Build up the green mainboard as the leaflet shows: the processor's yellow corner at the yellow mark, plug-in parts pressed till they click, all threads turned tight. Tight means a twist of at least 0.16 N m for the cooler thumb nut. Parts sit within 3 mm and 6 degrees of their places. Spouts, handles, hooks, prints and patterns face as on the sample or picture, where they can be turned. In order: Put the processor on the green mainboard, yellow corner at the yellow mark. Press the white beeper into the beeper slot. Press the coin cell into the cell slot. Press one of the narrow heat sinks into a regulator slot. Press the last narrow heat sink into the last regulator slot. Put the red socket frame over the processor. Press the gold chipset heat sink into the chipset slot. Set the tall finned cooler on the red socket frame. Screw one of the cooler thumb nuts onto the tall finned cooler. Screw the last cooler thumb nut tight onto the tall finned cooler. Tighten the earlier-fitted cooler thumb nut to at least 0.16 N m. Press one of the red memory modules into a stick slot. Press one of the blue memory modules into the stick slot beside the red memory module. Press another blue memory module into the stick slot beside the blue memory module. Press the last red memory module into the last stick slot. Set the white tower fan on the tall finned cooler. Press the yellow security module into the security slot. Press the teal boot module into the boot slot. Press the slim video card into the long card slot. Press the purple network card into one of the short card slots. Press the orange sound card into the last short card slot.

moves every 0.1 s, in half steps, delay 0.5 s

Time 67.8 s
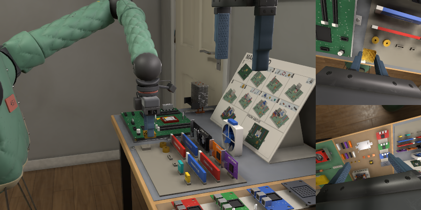C516 R530522377500600500474500597110e425494312 L491598506500600500525500403035e456495619

L496522532
L498512512e505504497
Le506498494
hold
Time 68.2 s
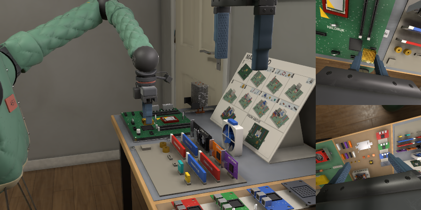C516 R530522378500600500474500597110e425494311 L489596530500600499526499403035e439497639

hold
L497506501
L497514501
L498518499
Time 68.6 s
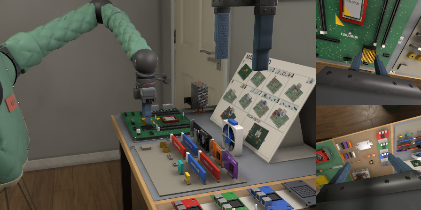C516 R530522377500600500474500597110e425494311 L488600539500600500525500403035e434500644

L498516499
L497518501
L497520501
L497528501
